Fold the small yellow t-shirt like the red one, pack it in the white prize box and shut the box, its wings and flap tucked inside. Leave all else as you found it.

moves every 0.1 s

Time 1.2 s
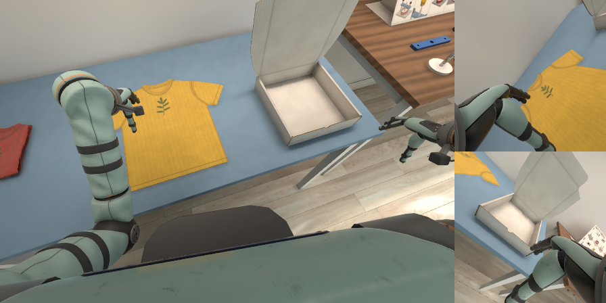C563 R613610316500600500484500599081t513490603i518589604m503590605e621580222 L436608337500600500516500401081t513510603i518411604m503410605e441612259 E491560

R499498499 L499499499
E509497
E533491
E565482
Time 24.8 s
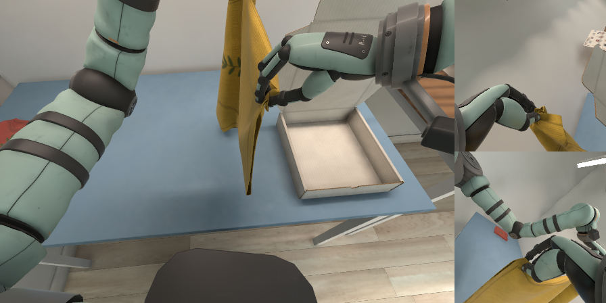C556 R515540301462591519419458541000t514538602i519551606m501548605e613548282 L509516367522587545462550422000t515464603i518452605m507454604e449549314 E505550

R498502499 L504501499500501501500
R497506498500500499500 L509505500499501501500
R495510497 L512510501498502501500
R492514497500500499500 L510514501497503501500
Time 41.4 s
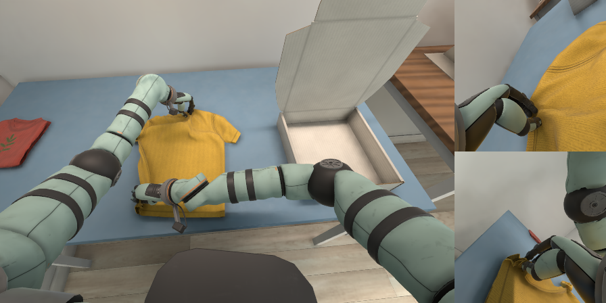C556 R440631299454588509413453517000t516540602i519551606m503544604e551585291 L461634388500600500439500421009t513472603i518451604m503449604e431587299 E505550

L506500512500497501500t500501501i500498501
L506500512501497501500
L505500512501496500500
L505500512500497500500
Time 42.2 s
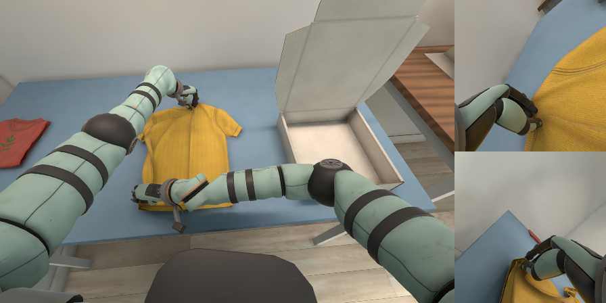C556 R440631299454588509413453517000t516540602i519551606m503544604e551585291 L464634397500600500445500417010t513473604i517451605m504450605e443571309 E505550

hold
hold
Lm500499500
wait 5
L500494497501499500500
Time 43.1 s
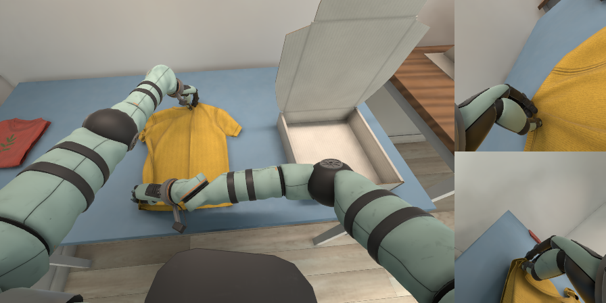C556 R440631299454588509413453517000t516540602i519551606m503544604e551585291 L464634398499600500446499416010t513472604i517451604m504450605e445569310 E505550

L499487495501498500500
L497480492500497499500
L496475490500495499500
L494477489500493500500t500501500i500498500m500499500
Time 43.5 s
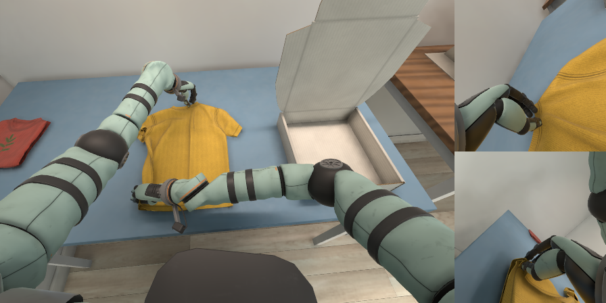C556 R440631299454588509413453517000t516540602i519551606m503544604e551585290 L464629396500600500449500414010t513472604i518451605m504449605e436579304 E505550

L492483489500492500500t500502500i500497500m500498500
L489488490500490500500t500506500i500493500m500494500
L486490491500489500500t500503500i500496500m500497500
L482491490500489500500t500505500i500495500m500495500
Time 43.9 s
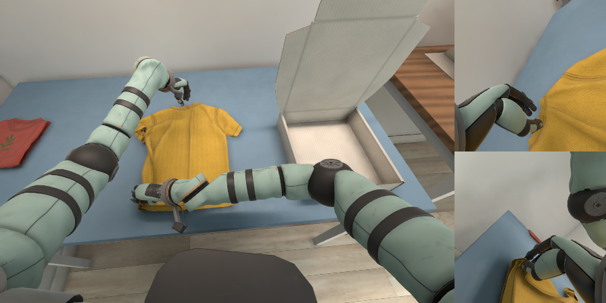C556 R440631299454588509413453517000t516540602i519551606m503544604e551585290 L459622392500600500461500408017t513475604i518446605m504446605e429585300 E505550

L479492489500489500500m500498500
L475493489500489500500t500504500i500497500m500497500
L472494489500489500500t500503500i500497500m500498500
L469495489499489500500t500503500m500498500
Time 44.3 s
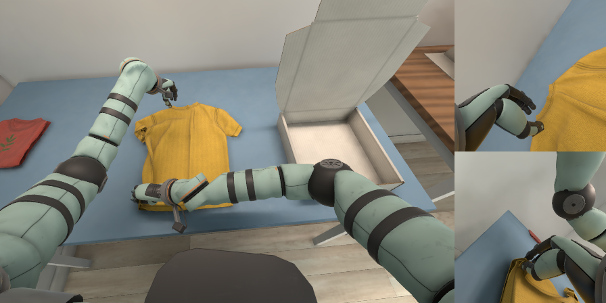C556 R440631299454588509413453517000t516540602i519551606m503544604e551585290 L447619387500600501479501402025t513479604i518442605m503442605e422589295 E505550

L467496489499489500500m500498500
L466496490500490501500t500502500
L468497490500491501500i500499500m500498500
L473498492500492500500
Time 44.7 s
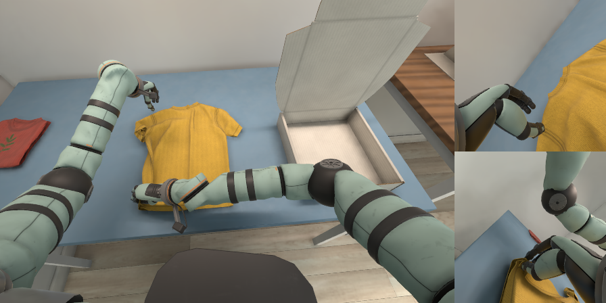C556 R440631299454588509413453517000t516540602i519552606m503544604e551585290 L434619384500600500493500400028t513481604i518441605m503440605e415591290 E505550

L481498494500495500500
L491498496
L499498498500499500500
L501498499
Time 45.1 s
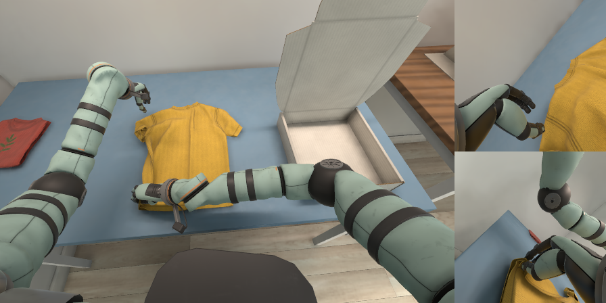C556 R440631299454588509413453517000t516540602i519552606m503544604e552585290 L427619382500600500499500400030t512482604i518440605m503439605e413592288 E505550

hold
Lt500501500i500499500
L499498495500498501500
L497499491500496501500t500502500i500498500m500498500
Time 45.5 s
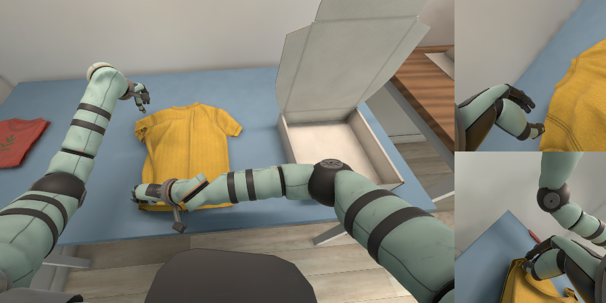C556 R440631299454588509413453517000t516540602i519552606m503544604e551585290 L426619381499600500502500400031t512482604i518439605m503439605e412592287 E505550

L495500486500493500500
L494501483500491500500t500503500i500497500m500497500
L494504482500489500500
L494506483500489500500t500503500i500497500m500498500
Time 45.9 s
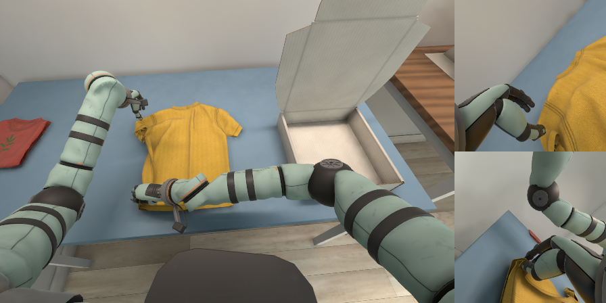C556 R440631299454588509413453517000t516540602i519552606m503544604e551585290 L424620375500600500514500401036t512484604i518437605m503436605e411597282 E505550

L495507486500489500500m500498500
L496508488500489500500
L498510490499492500500e501505493
L499511492499495501500e500503495
